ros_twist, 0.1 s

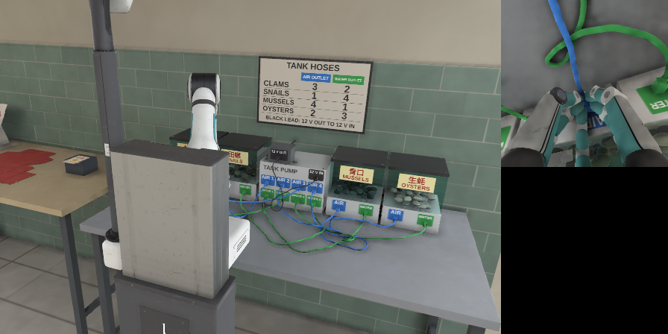R 662 221 48, 45 0 -89, 86 28 43, 15, tips 0 -15 147, 14 -6 146, 12 10 146, -13 10 144, -8 -4 143. Base. Camera -838 -468 751, 88 32 -34, 35 -94 2

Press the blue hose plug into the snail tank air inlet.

twist: {linear: {x: 0.006, y: 0.000, z: 0.003}, angular: {x: 0.00, y: 0.00, z: 0.00}}
gripper: {position: 0.000}
thumb: {thumb_x: 0.000, thumb_y: 0.010, thumb_z: -0.012}
index: {index_x: -0.015, index_y: 0.009, index_z: -0.004}
middle: {middle_x: -0.005, middle_y: -0.018, middle_z: -0.013}
ring: {ring_x: 0.003, ring_y: -0.009, ring_z: -0.005}
little: {little_x: 0.000, little_y: 0.000, little_z: 0.000}
cmd_vel: {linear: {x: 0.000, y: 0.000}, angular: {z: 0.00}}
